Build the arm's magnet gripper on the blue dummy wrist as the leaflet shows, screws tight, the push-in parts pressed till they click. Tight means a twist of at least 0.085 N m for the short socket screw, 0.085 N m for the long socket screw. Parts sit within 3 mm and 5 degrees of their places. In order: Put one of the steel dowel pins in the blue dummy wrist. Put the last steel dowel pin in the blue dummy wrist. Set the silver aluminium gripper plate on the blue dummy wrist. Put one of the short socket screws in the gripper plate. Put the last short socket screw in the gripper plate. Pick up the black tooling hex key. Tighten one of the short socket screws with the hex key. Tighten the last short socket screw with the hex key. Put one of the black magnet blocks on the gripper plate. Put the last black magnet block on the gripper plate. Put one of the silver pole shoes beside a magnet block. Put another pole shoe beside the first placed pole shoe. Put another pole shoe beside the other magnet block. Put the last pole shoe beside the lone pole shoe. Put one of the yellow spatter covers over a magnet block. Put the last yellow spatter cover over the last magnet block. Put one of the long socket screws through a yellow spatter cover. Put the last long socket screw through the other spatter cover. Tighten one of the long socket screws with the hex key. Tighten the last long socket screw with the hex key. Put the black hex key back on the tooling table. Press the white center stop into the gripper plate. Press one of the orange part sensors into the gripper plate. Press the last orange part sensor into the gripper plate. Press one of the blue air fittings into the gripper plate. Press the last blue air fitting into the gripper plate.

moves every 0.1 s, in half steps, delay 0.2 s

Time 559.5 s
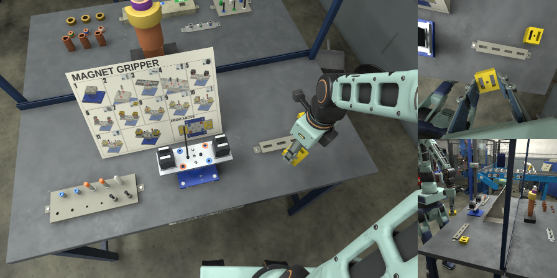C562 R557669331501600501576499565050e555537269

R382460494500460503500
R379458493500458503500
R380458495498458501500
R378458495498458501500
R380460495498458501500
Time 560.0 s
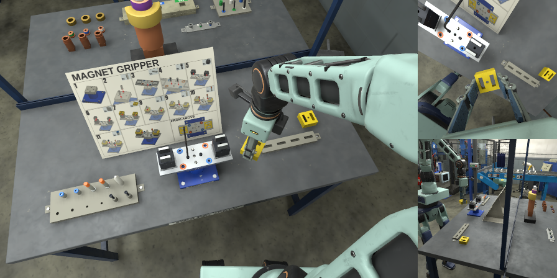C562 R524658330501600501545499589050e544534264

R379458493500458503500
R379462493500460503500
R379470493500458503500
R380486495498458501500e482526567
R399518497500466500500e478534575
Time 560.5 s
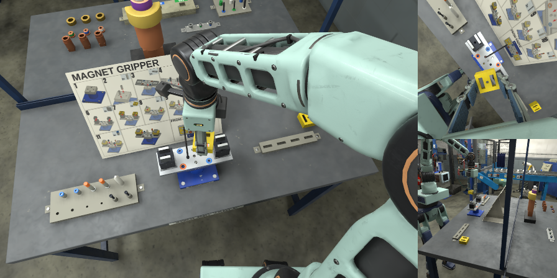C562 R491646329501600501506499600050e538535269

R422546497501474502500
R456556497501486504500
R487550499501496504500
R500544500501500502500
R501540502
